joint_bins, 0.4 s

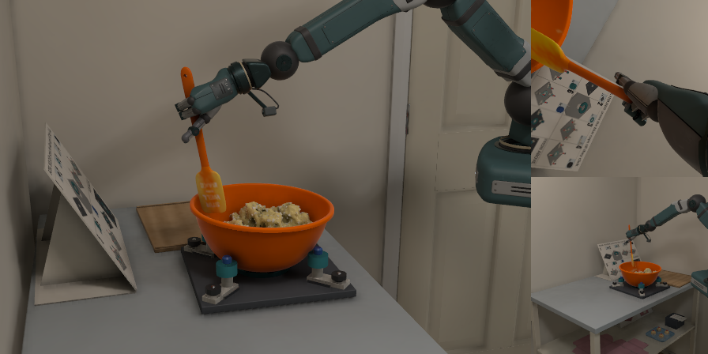R joints -34 38 82 -9 -76, 714 409 328, 90 -9 -43, 9 100 -4, 0, tips 65 96 79, 23 46 56, 5 45 54. Torso joints 712. Base. Camera 29 1611 606, 36 -89 -28, -93 -38 0

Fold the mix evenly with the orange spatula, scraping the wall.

125 118 178 84 128 0 128 128 128 128 128 128 128 128 128 128 128 128 128
